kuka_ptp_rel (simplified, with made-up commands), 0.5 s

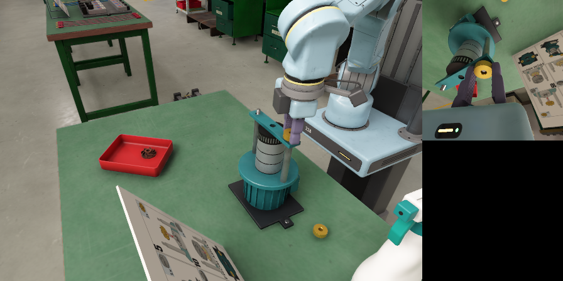R joints -39 38 -20 63 -18 98 11, 582 295 1058, -1 0 -100, 33 94 0, 28. Torso joints 452. Camera 901 626 1364, -33 -74 -58, -90 43 -2

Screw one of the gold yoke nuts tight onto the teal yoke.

PTP_REL {A1 -5.43, A2 2.52, A3 -14.74, A4 -0.30, A5 8.61, A6 2.22, A7 52.56}
GRIP(0.4)
